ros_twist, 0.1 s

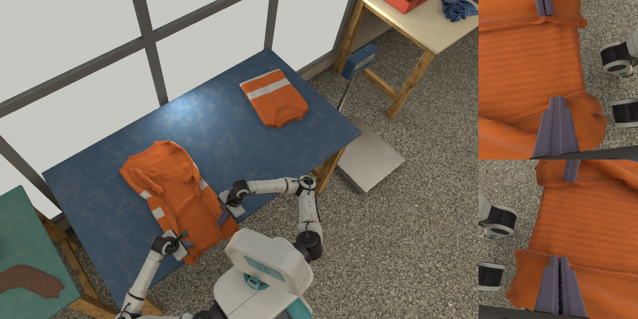R 405 -70 37, -1 44 -90, 100 2 0, 2. L 402 97 29, 1 -44 -90, -100 -1 0, 0. Base. Camera -91 250 1684, 38 -32 -87, -60 -80 3

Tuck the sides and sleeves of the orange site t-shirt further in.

right_twist: {linear: {x: 0.000, y: 0.000, z: 0.000}, angular: {x: 0.00, y: 0.00, z: 0.00}}
right_gripper: {position: 0.000}
left_twist: {linear: {x: -0.001, y: 0.000, z: -0.018}, angular: {x: 0.00, y: 0.00, z: 0.00}}
left_gripper: {position: 0.000}
cmd_vel: {linear: {x: 0.000, y: 0.000}, angular: {z: 0.00}}
